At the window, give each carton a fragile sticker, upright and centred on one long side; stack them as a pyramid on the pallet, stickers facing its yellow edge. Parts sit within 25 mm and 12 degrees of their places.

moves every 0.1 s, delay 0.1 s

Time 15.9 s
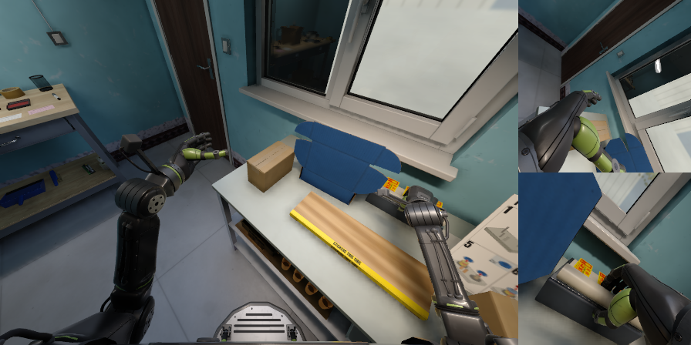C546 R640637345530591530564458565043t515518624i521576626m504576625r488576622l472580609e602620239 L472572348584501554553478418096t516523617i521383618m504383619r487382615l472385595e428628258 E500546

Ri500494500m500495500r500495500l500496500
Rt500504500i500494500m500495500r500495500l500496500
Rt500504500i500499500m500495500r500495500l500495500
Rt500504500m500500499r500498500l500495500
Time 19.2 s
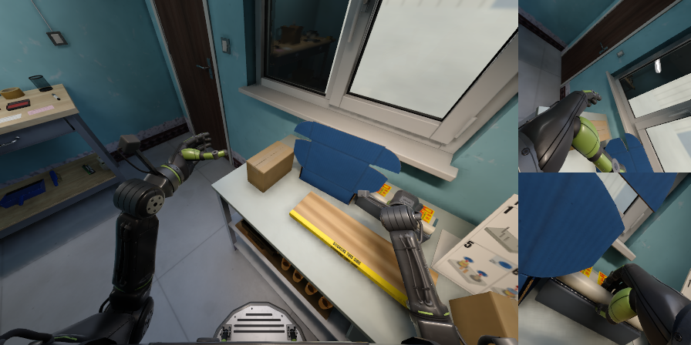C546 R625637339533591526570458558025t514529624i520569626m504570626r487570622l472564609e591626238 L472572348584501554553478418096t516523617i521383618m504383619r487382615l472385595e428628257 E500546

hold
hold
Rt504533486i500480494m501489496r501495499
Rt501512497i500493499m500496499r500498500l500499500
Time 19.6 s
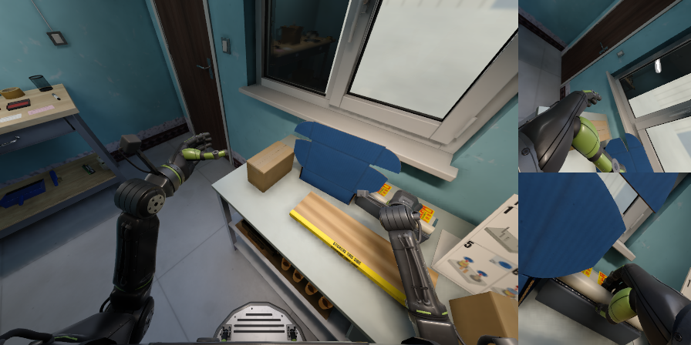C546 R625637339533591526570458558025t514530624i520569626m504570626r487570622l472564609e591626238 L472572348584501554553478418096t516523617i521383618m504383619r487382615l472385595e428628257 E500546

Rt500499500i500501500m500501500r500501500l500501500
Rt500497500i500503500m500503500r500503500l500503500
Rt500495499i500504499m500504499r500504500l500504500
Rt500481500i500514499m500514499r500513500l500518500
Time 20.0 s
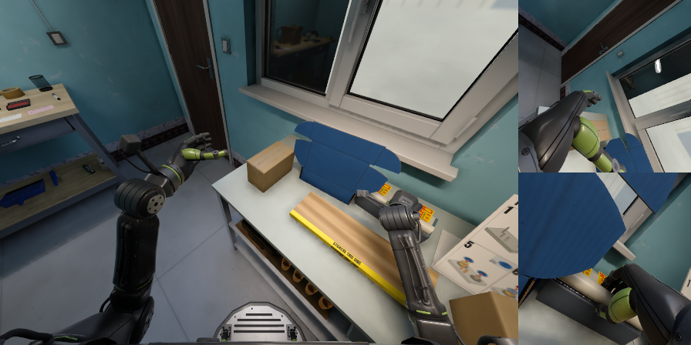C546 R625636339533591526570458558030t514528624i520573626m504573627r487573622l472566609e591626238 L472572348584501554553478418096t516523617i521383618m504383619r487382615l472385595e428628257 E500546

Rt501484500i500514498m500514498r501515499l500516500
Rt501490500i501508499m500508499r501509499l501510500
Ri501497500m500497500r500499500l500503500
Rr500494500l500501500
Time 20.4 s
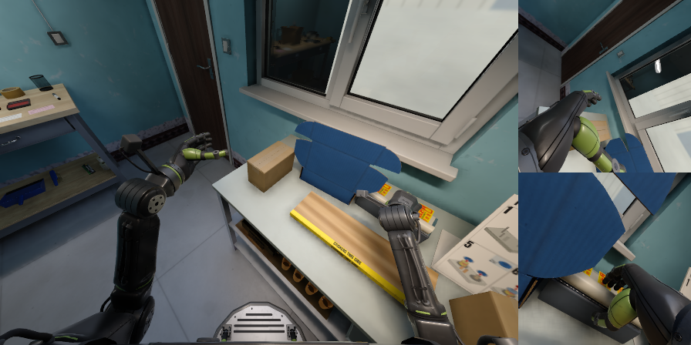C546 R625636339533591527570458558060t515512624i521587625m504587625r488588621l472583609e591626238 L473572348584501554553478418096t516523617i521383618m504383619r487382615l472385595e429628258 E500546

R500497499
R499491499r500498500
R499484499m500499500
R500474499
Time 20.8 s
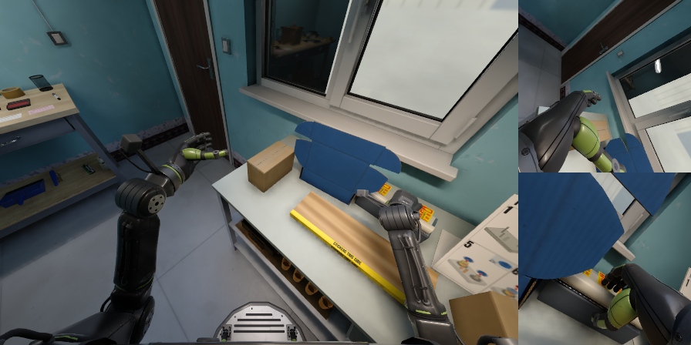C546 R624634339533591527570458558055t515512624i521582625m504582625r488582622l472584609e592626239 L473572348584501554553478418096t516523617i521383618m504383619r487382615l472385595e429628258 E500546

R500467499e511494511
R500470499
R499479499
R499488499
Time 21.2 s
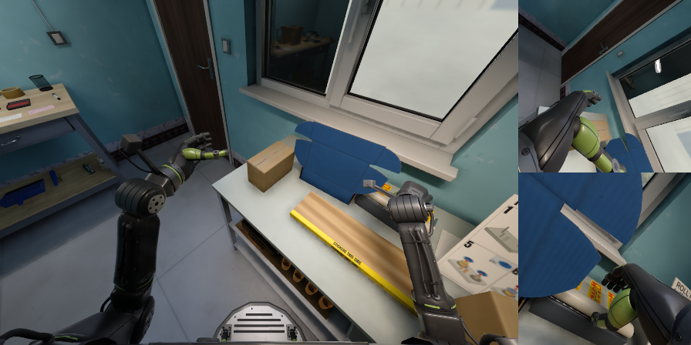C546 R625624339533591527570458557055t515512624i521582625m504581625r488582622l472584609e595624242 L473572348584501554553478418096t516523617i521383618m504383619r487382615l472385595e429628258 E500546

hold
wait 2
Rt500498501i500503501m500501500r500499500
Rt500491502i501511502m501508501r500484495l501494500
Rt500482500i502517500m502516501r501468480l504473494
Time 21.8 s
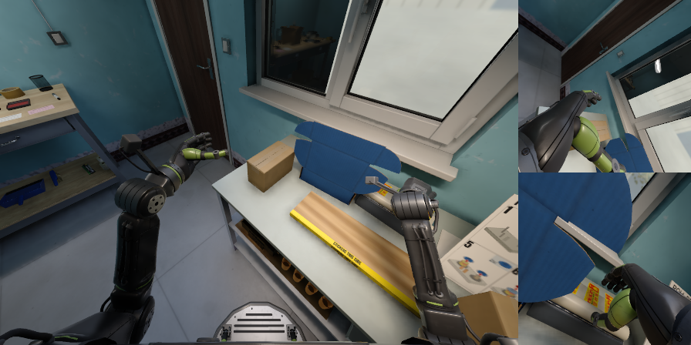C546 R624621339533591527570458557056t515511624i521583626m504582625r488582622l472584609e595624244 L472572348584501554553478418096t516523617i521383618m504383619r487382615l472385595e429628258 E500546

Rt500480498i502516499m502521500r502462456l506458475
Ri501513498m502517499r502477453l505465456
Rt500493498i501507498r501492469l502484463
Rl501498480
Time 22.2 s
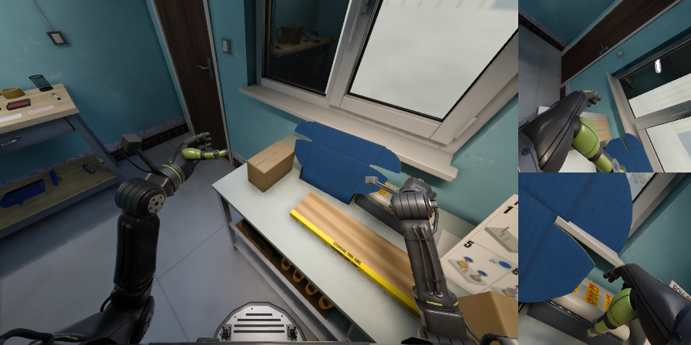C546 R624621339533591527570458557096t515489623i523605625m506605626r490540573l479538574e595624244 L472572348584501554553478418096t516523617i521383618m504383619r487382615l472385595e429628258 E500546

Rr500500497l500501492
Rr500500498
Rl500501497
hold
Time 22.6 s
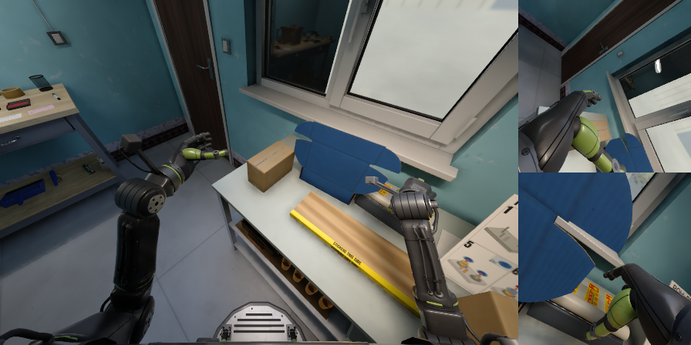C546 R624621339533591527570458557096t515488623i524602625m507607626r490540566l478539561e595624244 L472572348584501554553478418096t516523617i521383618m504383619r487382615l472385595e429628258 E500546

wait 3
R499499499500500503500t500514502i500494500m500491500
R498499498499500507500t500517502i500490500m500488500
R496500498497501511500t500515501i500490500m500489500
R495499498497501515500t500511500i500491500m500489500
